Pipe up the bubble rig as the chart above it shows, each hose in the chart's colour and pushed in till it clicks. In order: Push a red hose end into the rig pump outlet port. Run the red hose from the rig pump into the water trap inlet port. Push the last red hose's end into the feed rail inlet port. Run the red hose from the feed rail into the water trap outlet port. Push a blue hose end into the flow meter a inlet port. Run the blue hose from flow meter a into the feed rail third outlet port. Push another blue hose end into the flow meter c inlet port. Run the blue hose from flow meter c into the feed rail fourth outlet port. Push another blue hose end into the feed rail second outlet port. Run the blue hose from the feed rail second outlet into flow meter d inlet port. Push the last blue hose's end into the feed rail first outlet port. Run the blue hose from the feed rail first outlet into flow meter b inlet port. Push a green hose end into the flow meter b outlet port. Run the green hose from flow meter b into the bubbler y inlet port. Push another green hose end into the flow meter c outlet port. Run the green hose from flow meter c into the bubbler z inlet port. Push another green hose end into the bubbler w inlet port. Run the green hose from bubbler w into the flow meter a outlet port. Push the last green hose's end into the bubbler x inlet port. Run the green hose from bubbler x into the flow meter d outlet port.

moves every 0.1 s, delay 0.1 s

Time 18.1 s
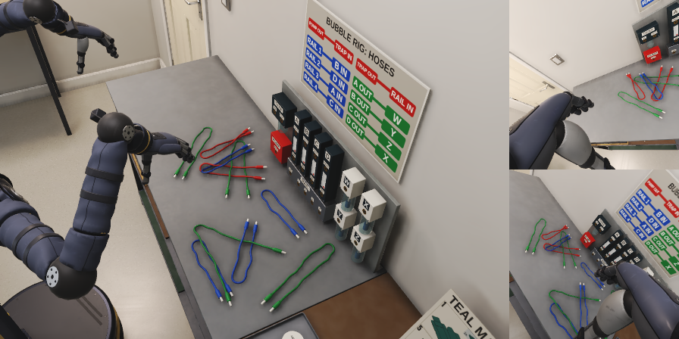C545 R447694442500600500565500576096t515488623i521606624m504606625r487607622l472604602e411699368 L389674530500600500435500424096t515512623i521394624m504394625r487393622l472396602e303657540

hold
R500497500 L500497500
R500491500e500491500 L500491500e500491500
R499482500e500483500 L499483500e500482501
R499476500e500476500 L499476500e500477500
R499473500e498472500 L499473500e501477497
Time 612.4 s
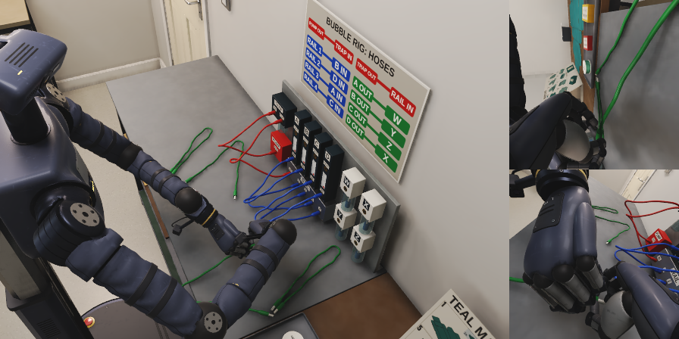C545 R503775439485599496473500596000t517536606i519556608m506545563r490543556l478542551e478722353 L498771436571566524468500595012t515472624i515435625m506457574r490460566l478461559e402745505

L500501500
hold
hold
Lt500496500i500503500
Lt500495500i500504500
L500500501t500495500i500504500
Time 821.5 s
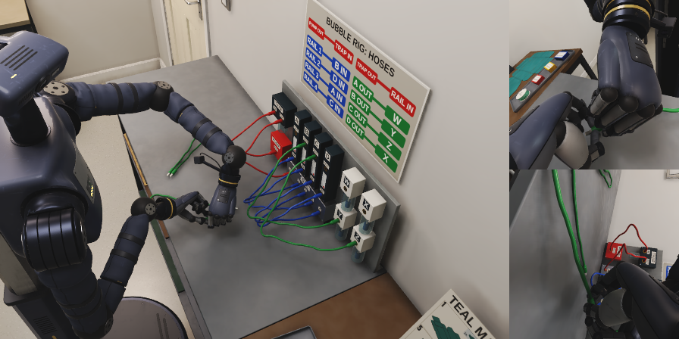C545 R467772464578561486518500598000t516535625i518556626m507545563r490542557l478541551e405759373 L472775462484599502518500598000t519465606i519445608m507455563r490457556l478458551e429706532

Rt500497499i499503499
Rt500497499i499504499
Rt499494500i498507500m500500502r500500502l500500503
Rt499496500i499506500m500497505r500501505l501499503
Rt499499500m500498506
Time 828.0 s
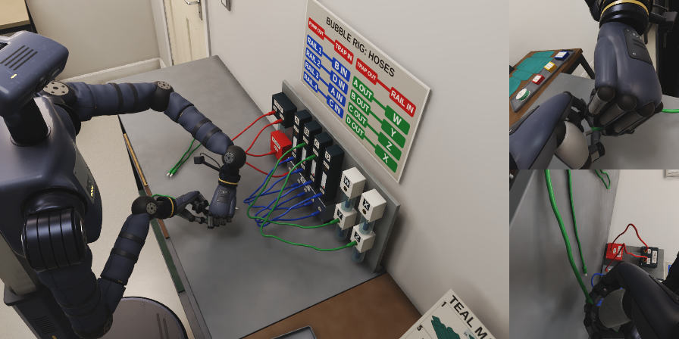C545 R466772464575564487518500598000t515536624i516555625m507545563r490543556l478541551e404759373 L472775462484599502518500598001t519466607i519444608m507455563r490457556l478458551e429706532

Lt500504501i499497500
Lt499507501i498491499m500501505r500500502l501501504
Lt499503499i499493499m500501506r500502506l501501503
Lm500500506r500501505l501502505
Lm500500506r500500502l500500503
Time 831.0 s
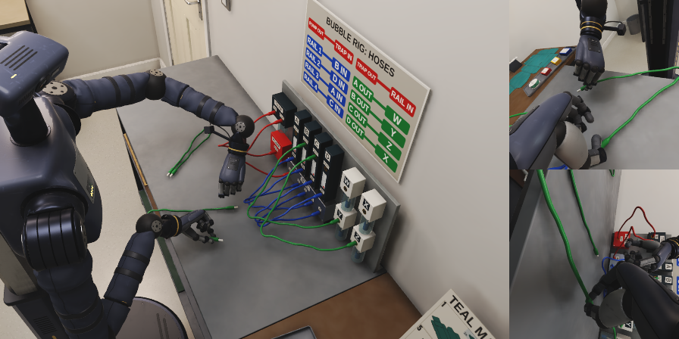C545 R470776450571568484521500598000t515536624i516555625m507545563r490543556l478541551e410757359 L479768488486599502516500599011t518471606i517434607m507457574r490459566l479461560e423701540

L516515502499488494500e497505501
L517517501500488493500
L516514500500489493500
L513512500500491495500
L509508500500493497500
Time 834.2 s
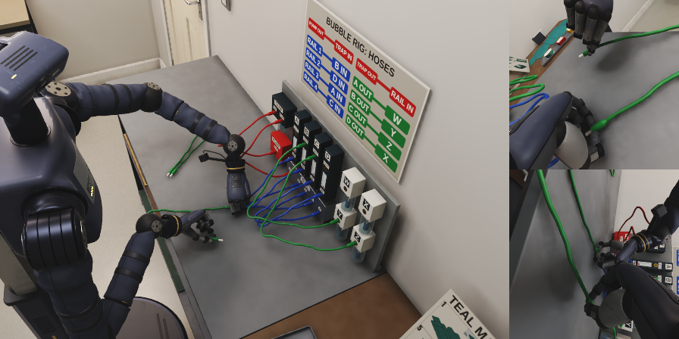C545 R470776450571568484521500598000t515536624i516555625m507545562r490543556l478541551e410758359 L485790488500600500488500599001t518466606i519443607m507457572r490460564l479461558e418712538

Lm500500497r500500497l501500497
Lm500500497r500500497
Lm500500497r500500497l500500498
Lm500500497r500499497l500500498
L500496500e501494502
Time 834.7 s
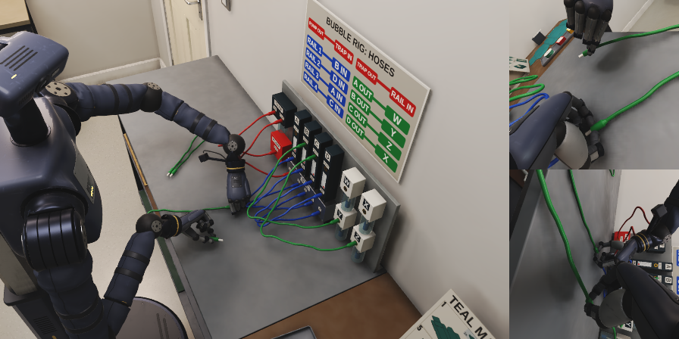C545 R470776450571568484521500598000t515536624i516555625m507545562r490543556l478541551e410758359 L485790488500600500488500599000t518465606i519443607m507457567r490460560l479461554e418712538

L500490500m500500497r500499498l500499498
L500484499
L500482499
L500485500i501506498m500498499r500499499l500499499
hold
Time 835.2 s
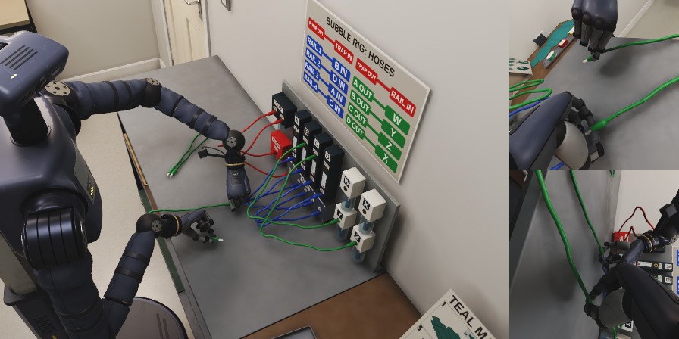C545 R470776450571568484521500598000t515536624i516555625m507545562r490543556l478541551e410757359 L485785488500600500488500599000t518465606i519443607m507457563r490459557l479460552e418708541

hold
L500500500t500494497r499498499l500499500
hold
R501496499500499500500 L500496500t501490496i502509495m500501501r500499500
R503490497500498500500 L499490499500499501500t502485492i503514491
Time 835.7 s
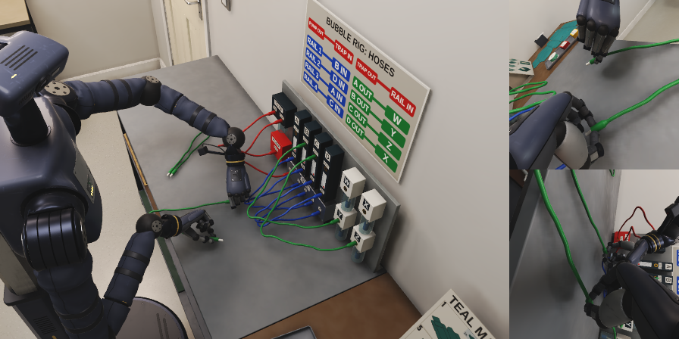C545 R470776450571568484521500598000t515536624i516555625m507545562r490543556l478541551e410757359 L485783488500600500488500599001t517465606i519444608m507455563r490457556l478458551e418708541

R507482494500496500500 L498481498500498501500t502484492i503514491
R511473491500494500500 L497472497500498501500
R514466489500492500500 L497464497500497501500m500499499e496480511
R515462488500491500500 L496460497500497501500e496477512
R517460487500491500500 L495458497500496501500
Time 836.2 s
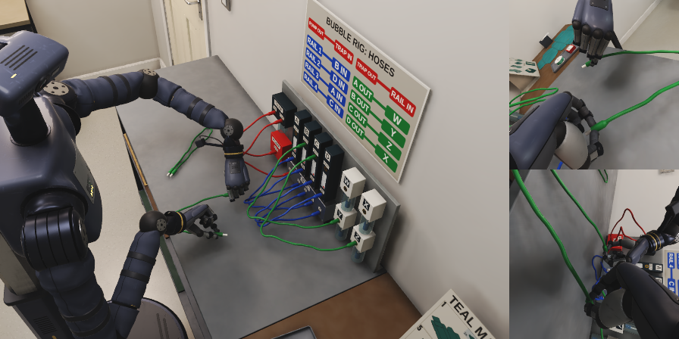C545 R475765447573568491512500599000t515536624i516555625m507545562r490543556l478541551e418756354 L484771487499600500485500599000t517464606i519444608m507455563r490457556l478458551e416702545

R518459488500491500500 L495457496500496502500
R521460489500491500500 L496457496500496502500
R525464490500491500500 L496458496500496502500
R530467492500490501500 L500458496500495502500e500479504
R534471494500490501500 L506458496501493503500e505475501
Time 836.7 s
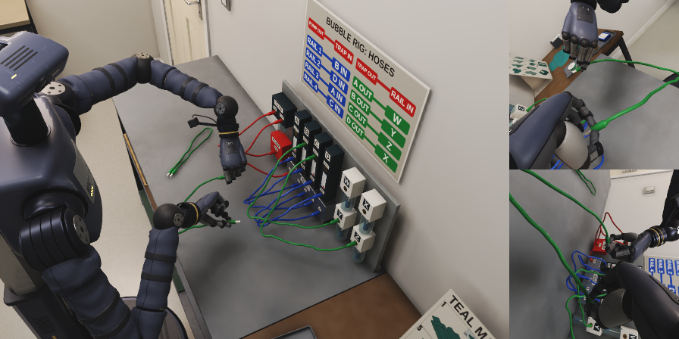C545 R485744441573568504495500600000t515536624i516555625m507545562r490543556l478541551e439749348 L482748485497600500477500597000t517464606i519444608m507455563r490457556l478458551e414691550

R538476496500491500500 L513462496502491503500
R541481499500491500500 L521468495503489504500
R543485501500491500500 L528476496504487505500
R545489503500491500500 L531483496505487506500
R545491504500492500500e521483506 L532488497505487505500
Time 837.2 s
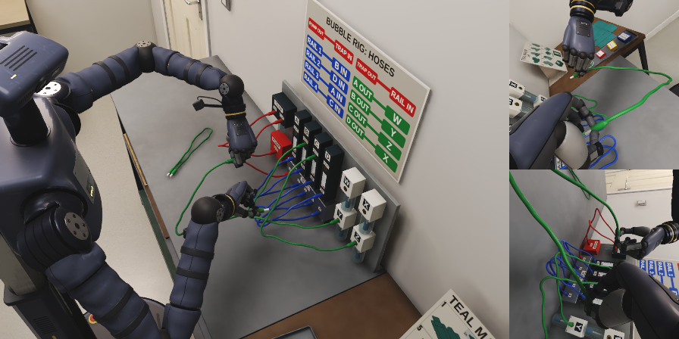C545 R506732440572568516478500598000t515536624i516555625m507545562r490543556l478541551e457736345 L490730483490599503460493591000t517464606i519444608m507455563r490457556l478458551e421680547

R545492504501492500500e520485510 L533491497504487505500
R544492504501492500500e520484511 L532492498504486505500
R544492504500492500500t502527488i504477489e521483514 L532491498504486505500
R544492505500492500500 L531491498504488505500
R544494507500493500500 L527493498503489505500
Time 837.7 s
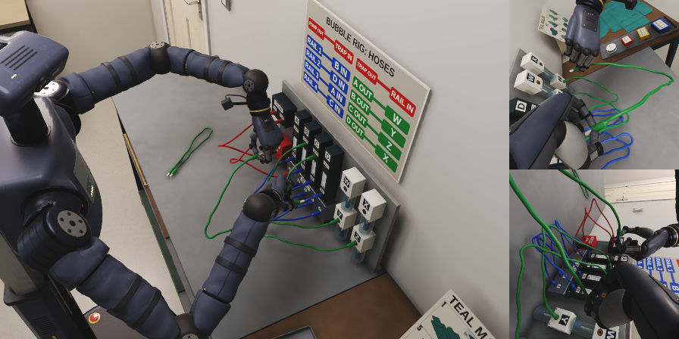C545 R530727443568568526464500593000t515536624i516556625m507545562r490543556l478541551e469726350 L507724482478597506440481578000t517464606i519444608m507455563r490457556l478458551e434674534

R541497510500495500500 L521494498502491504500
R535500512t507524489i503475488 L514496499502494502500
R527501511 L508497500501497501500
R518501508
R510501505
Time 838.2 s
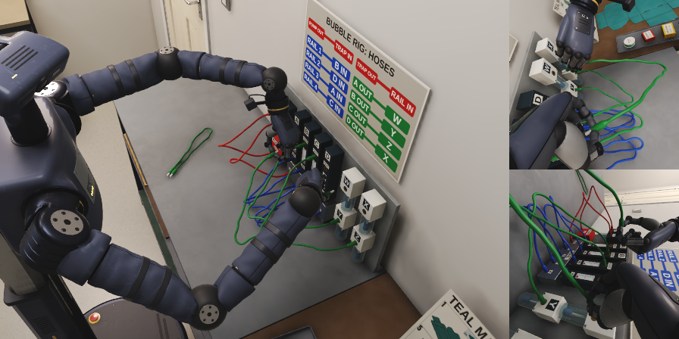C545 R550726448565569532457500590000t511538623i517556625m507545562r490543556l478541551e478718362 L517721481471595506431474568000t517464606i519444608m507455563r490457556l478458551e442672524

hold
hold
R500500499
Rt508524489
hold
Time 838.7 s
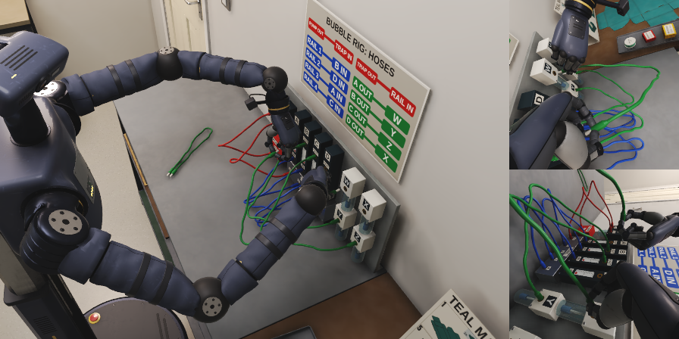C545 R553726450566568532457500590000t513538623i516557625m507545562r490543556l478541551e479717365 L517721481471595506431474568000t517464606i519444608m507455563r490457556l478458551e442672523

hold
hold
hold
R500500500500499500500
hold
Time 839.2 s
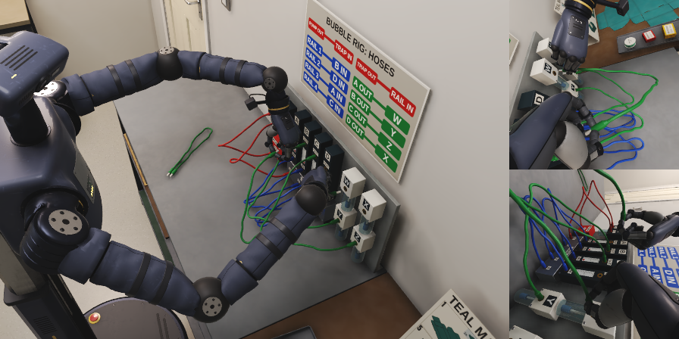C545 R553726450566568531457500590000t517537623i516557625m507545562r490543556l478541551e479717365 L517721481471595506431474568000t517464606i519444608m507455563r490457556l478458551e442672523

hold
R500499500500499500500t502524489
R501498500500497501500
R502498501499494502500
R504498501498492503500
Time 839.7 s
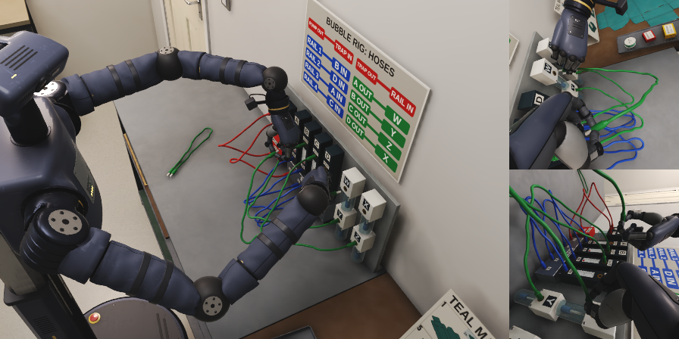C545 R553726450565569533454500589000t516537623i516557625m507545562r490543556l478541551e479716365 L517721481471595506431474568000t517464606i519444608m507455563r490457556l478458551e442672523

R504498501498492503500
R504498501499493502500
R502498500499495501500
R501498500499497501500
hold
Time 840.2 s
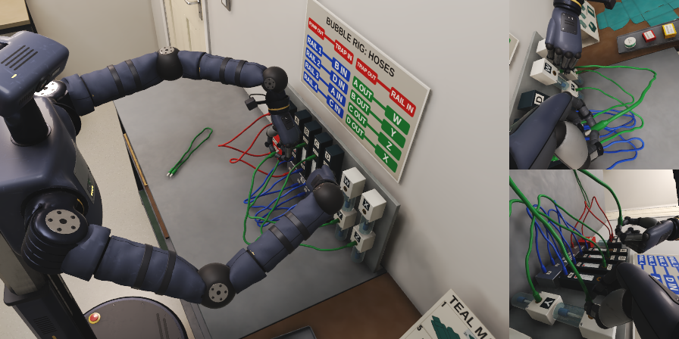C545 R555725451557572539443500582000t516537623i516557625m507545562r490543556l478541551e483711370 L517721481471595506431474568000t517464606i519444608m507455563r490457556l478458551e442672523

R500500500500499500500
hold
hold
R501501500
R502502501
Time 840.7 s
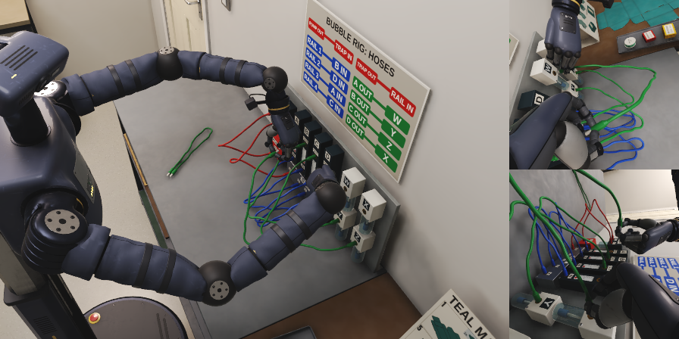C545 R555725451556572540442500581000t516537623i516557625m507545562r490543556l478541551e483710371 L517721481471595506431474568000t517464606i519444608m507455563r490457556l478458551e442672523

R503501501
R502500501t502523490i505474487
R502500501
R503500501
R503499502
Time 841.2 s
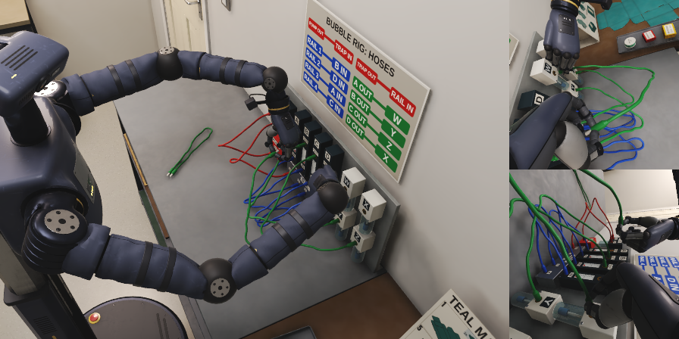C545 R556726451556572540442500581000t516537623i516557625m507545562r490543556l478541551e483710372 L517721481471595506431474568000t517464606i519444608m507455563r490457556l478458551e442672523

R503499502
hold
R502500501
hold
R502500501
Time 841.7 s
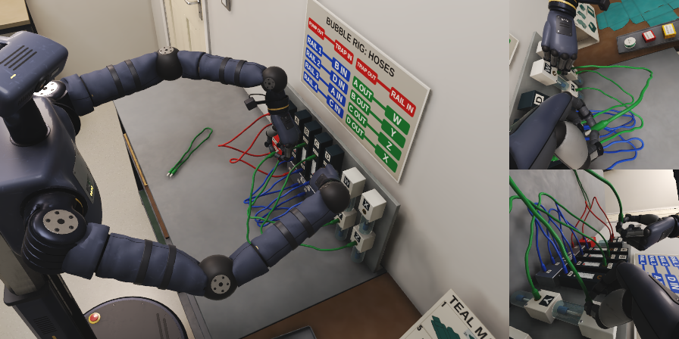C545 R557726452556573540442500581000t516537623i516557625m507545562r490543556l478541551e484708374 L517721481471595506431475568000t517464606i519444608m507455563r490457556l478458551e442672523

hold
hold
R498500499
R494500497
R494501496
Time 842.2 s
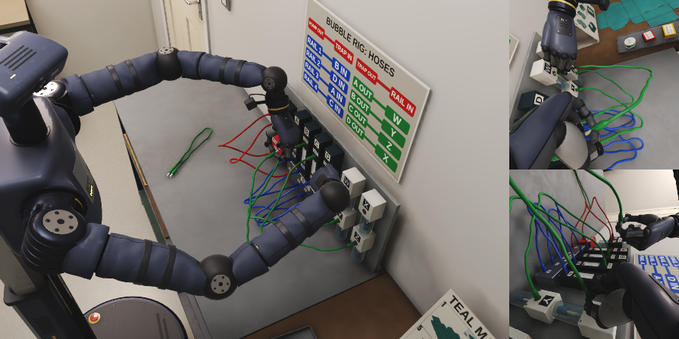C545 R557726451556572540442500581000t516537623i516557625m507545562r490543556l478541551e484709373 L517721481471595506431475568000t517464606i519444608m507455563r490457556l478458551e442672523

hold
hold
hold
hold
Rt501523490i505473487
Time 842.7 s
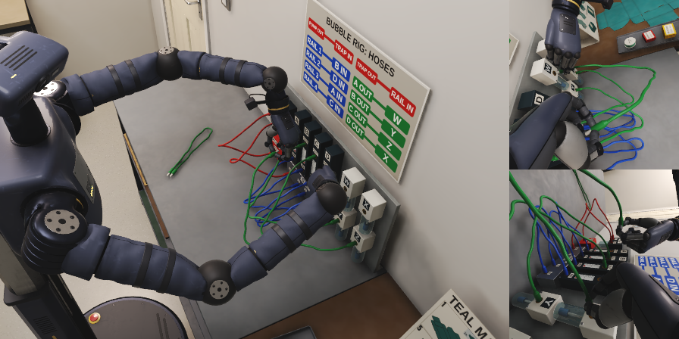C545 R556726451556572540442500581000t516537623i516557625m507545562r490543556l478541551e483710371 L517721481471595506431475568000t517464606i519444608m507455563r490457556l478458551e442672523

hold
R501500499
R502500499
R502500500
R502500501
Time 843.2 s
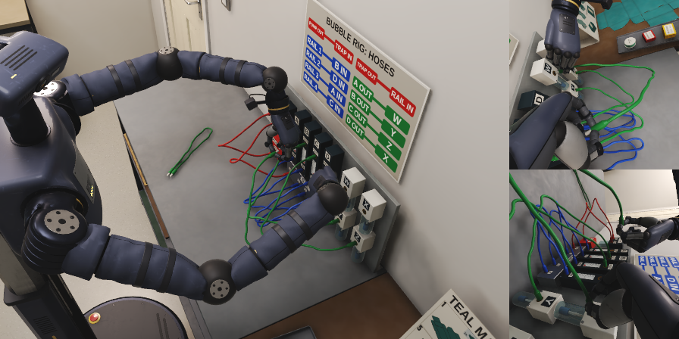C545 R556726450556572540442500581000t515537623i516556625m507545562r490543556l478541551e483710371 L517721481471595506431474568000t517464606i519444608m507455563r490457556l478458551e442672523

R502500502
R502499502
R503499502
R503500501
R503500501
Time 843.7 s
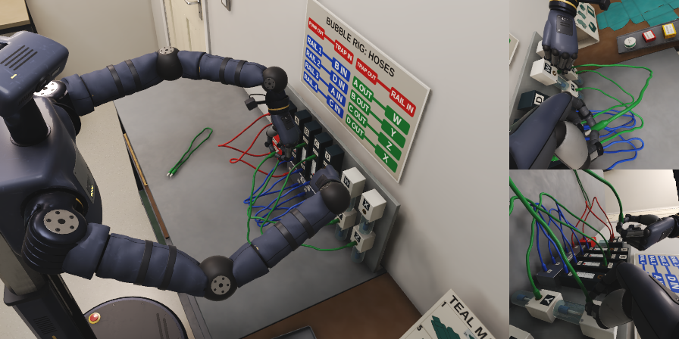C545 R558726451556573540442500581000t515537623i516556625m507545562r490543556l478541551e484709373 L517721481471595506431474568000t517464606i519444608m507455563r490457556l478458551e442672523

hold
hold
hold
hold
R498500499
R495500498
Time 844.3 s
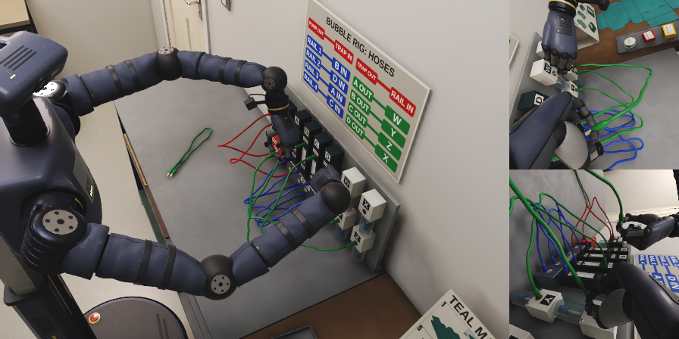C545 R558726451556573540442500581000t515537623i516556625m507545562r490543556l478541551e484708373 L517721481471595506431475568000t517464606i519444608m507455563r490457556l478458551e442672523

R495501497
hold
hold
hold
hold
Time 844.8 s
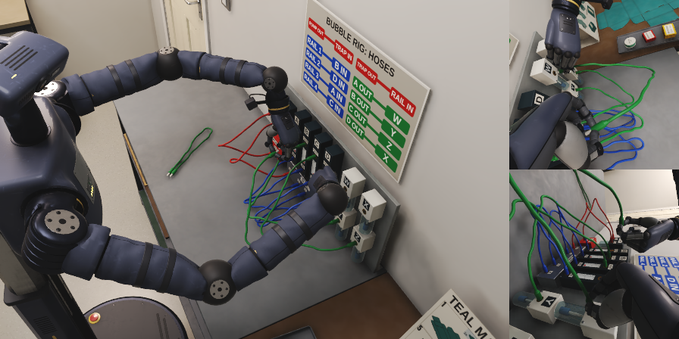C545 R556726450556572540442500581000t514537623i516556625m507545562r490543556l478541551e483710371 L517721481471595506431474568000t517464606i519444608m507455563r490457556l478458551e442672523

R501500500
hold
R501500500
R501500500
R502500501
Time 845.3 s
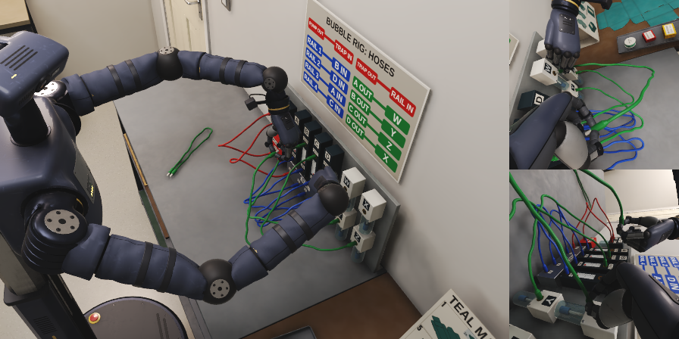C545 R557726450556572540442500581000t514537623i516556625m507545562r490543556l478541551e483710372 L517721481471595506431474568000t517464606i519444608m507455563r490457556l478458551e442672523

R503500501
R503500502
R503499502
hold
R501500501
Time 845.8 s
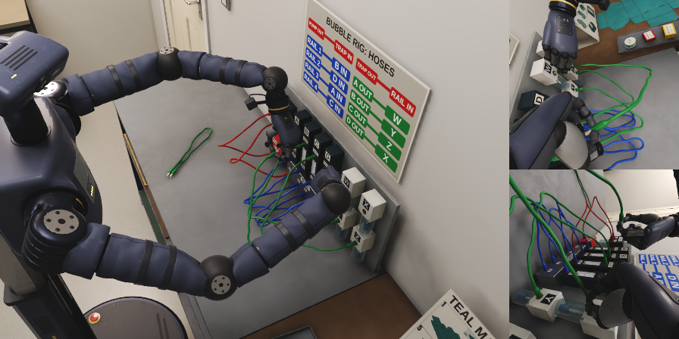C545 R558726451556573540442500581000t514537623i516556625m507545562r490543556l478541551e484709373 L517721481471595506431474568000t517464606i519444608m507455563r490457556l478458551e442672523

R501500501
hold
hold
hold
hold
R501500502t504526488i506470484
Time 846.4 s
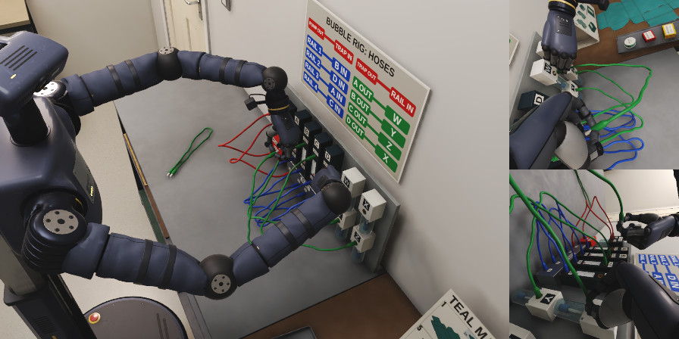C545 R558726451556572540442500581000t515537623i516556625m507545562r490543556l478541551e484708374 L517721481471595506431474568000t517464606i519444608m507455563r490457556l478458551e442672523

R501499504t505528487i507468482
R502499504t504529486
R504500503
R505501503
R506500503
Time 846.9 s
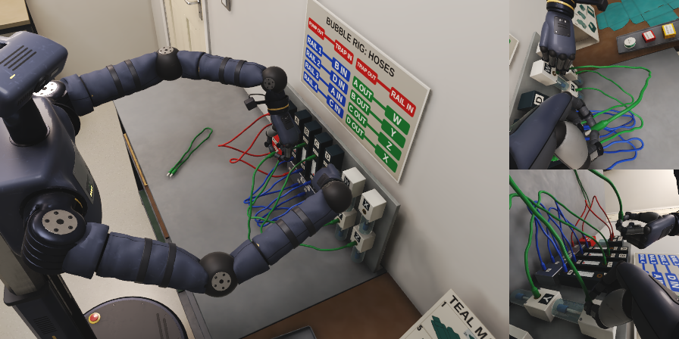C545 R559726452556573540442500581000t517537623i516556625m507545562r490543556l478541551e484707375 L517721481471595506431475568000t517464606i519444608m507455563r490457556l478458551e442672523

R507501503
R506501503
hold
R505501502
R505501502
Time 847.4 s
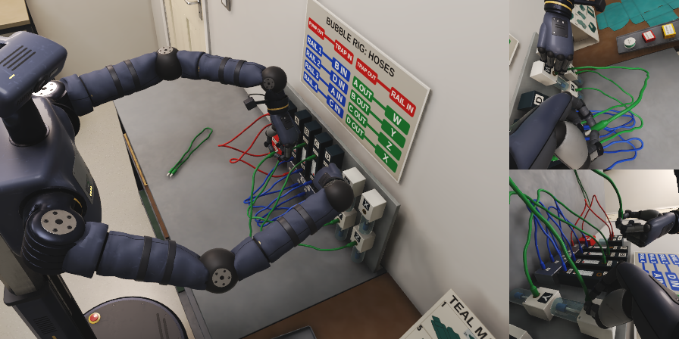C545 R560726452556573540442500581000t517537623i516556625m507545562r490543556l478541551e485706376 L517721481471596506431475568000t517464606i519444608m507455563r490457556l478458551e442672523

hold
Rt500528486i507467481
R504501502t500522490i505474487
R502501501t500508498i502491497
R499502500t500499500i500501500
R498502499t500498500i499502500
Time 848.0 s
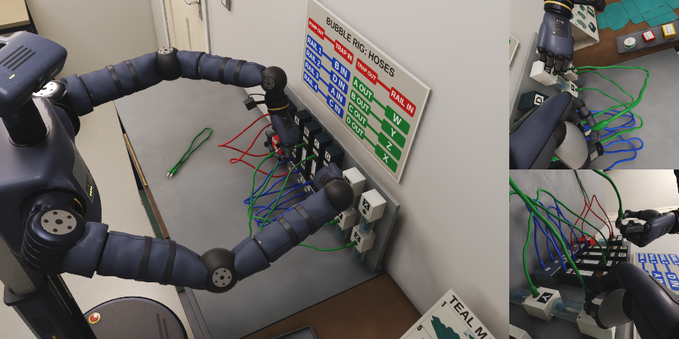C545 R560725452556573540442500581000t517537623i517557625m507545562r490543556l478541551e485706376 L517721481471595506431475568000t517464606i519444608m507455563r490457556l478458551e442672523

Rt500497500i499503500
Rt500497500i499503500
Rt499494500i499506499m500499505r500500503l501499504
R498499500500501500500t498496501i499504500m500499504r500499504l500499503
R498498500501503499500i500503500m500499507r500498507l501498505
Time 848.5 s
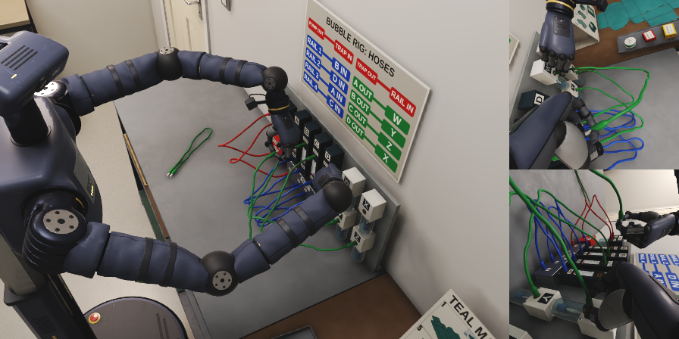C545 R559726452556572540442500581007t517532623i515562625m507545564r490542557l478541552e484707375 L517721481471595506431474568000t517464606i519444608m507455563r490457556l478458551e442672523

R497496499501506498500r500499504l500499503
R496494498501507498500m499501504r500500503l500500503
R495493498501508498500m499501503r500500502l500500503
R494494499502508498500m500500502l501500502
R496495500502506498500m500500502r500500502
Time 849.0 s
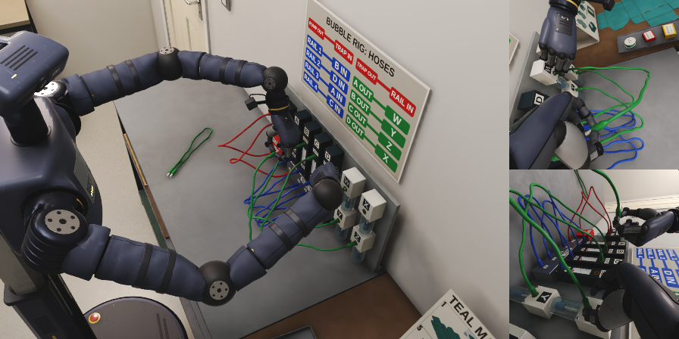C545 R557723451563570534452500588011t515529624i515565625m506544572r490541564l478539558e482712369 L517721481471595506431474568000t517464606i519444608m507455563r490457556l478458551e442672523

R497497500501504498500m500500502r500500502l501500501
Rl500500501
Rr500499501
hold
hold
R501505500t500503499i500498499
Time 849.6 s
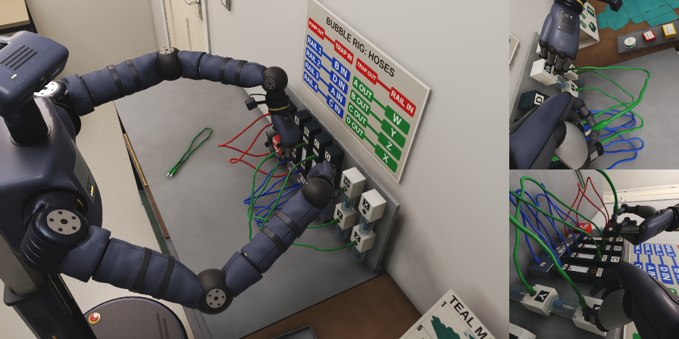C545 R556722451566568532457500590011t515529624i515565625m506544574r490540566l479539560e481714368 L517721481471595506431474568000t517464606i519444608m507455563r490457556l478458551e442672523

R501511500t501509498i501492498m500500499r500500498l500500499
R501512501t500503499i500497499m500499500r500500499l501500500
R501508501t500509498i501492498m500500498r500501498l500500499
R501504500t501515495i502486495m500500497r500500497l500500497
Rt501515495i502486495m500500497l501500497
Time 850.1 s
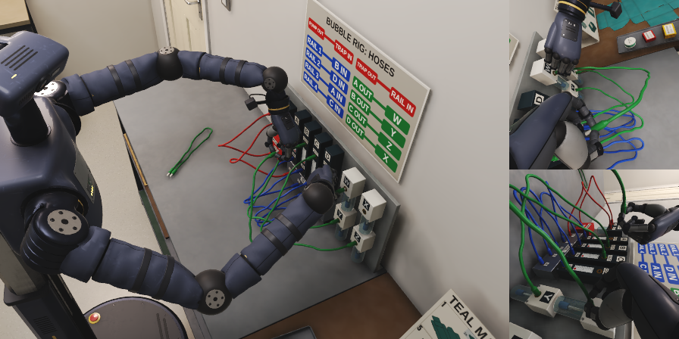C545 R557727451566568532456500590000t516538622i516557623m506544572r490540565l479539559e480715368 L517721481471595506431474568000t517464606i519444608m507455563r490457556l478458551e442672523

Rt499491502i498508502m500500502r500500502l500500502
Rt499489503i498509503m500500502r500500502l500500502
Rt500494502i499506502m500500503r499500503l500500502
Rt501506499i501496499m500500501r499500500
R499500501t501514497i502489497m500500497r500500497l500500497
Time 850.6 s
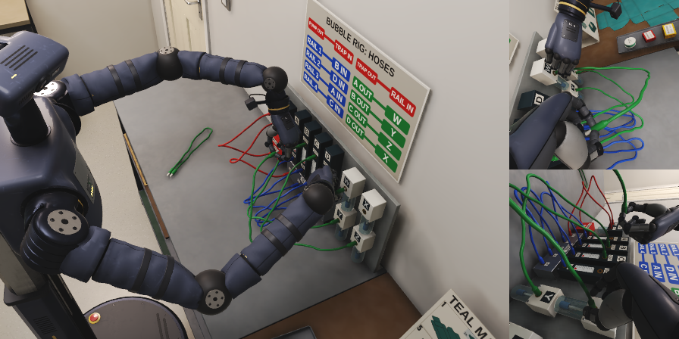C545 R557727451566568532456500590008t515531625i515563626m506544574r490540566l479539559e480715368 L517721481471595506431474568000t517464606i519444608m507455563r490457556l478458551e442672523

Rt500506500i500496500m500500501r500500501l500500501
Rt499497501i499503501
Rt500502499i500498499m500500501r500500501l500500501
R500500500t500507498i501494498m500500497r500501498l500500498
Rt500508498i501493498r500500497l501500497
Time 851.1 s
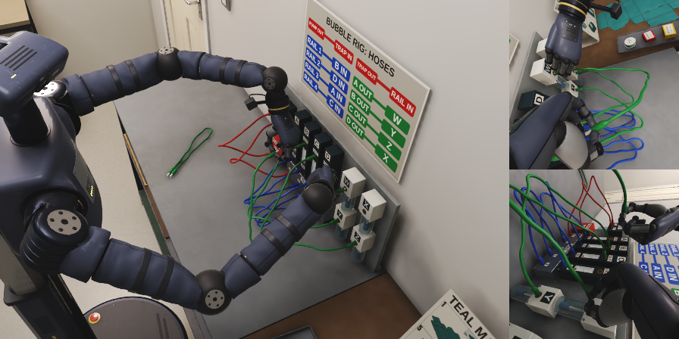C545 R557727451566568532456500590000t515537624i516558624m506544574r490540566l478539559e480715369 L517721481471595506431474568000t517464606i519444608m507455563r490457556l478458551e442672523

Rt500508497i501493498m500500497r500500497
Rt500509497i501492498m500500497r500500497l501501497
Rm500500497r500500497
Rt501509497m500500497r500500497l500501498
Rm500500497r500501497l500500498
